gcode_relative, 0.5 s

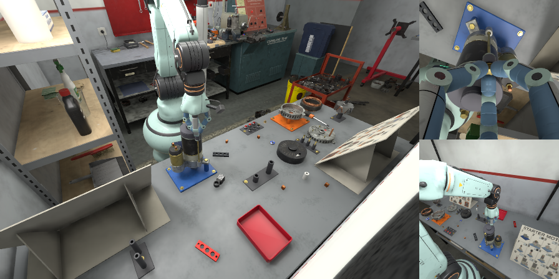R 339 -55 256, 0 0 -100, -7 -100 0, 5, tips 0 -10 146, 9 6 146, -10 5 145. Base. Camera 803 -302 658, -64 41 -65, 55 84 -1

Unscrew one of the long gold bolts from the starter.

G91 G1 X0.6 Y-0.1 Z0.9 A0.0 B0.0 C59.0 S0.0
M100 (thumb) 0.0 -0.6 0.3
M100 (index) 0.5 0.0 0.3
M100 (middle) 1.3 0.3 -0.7
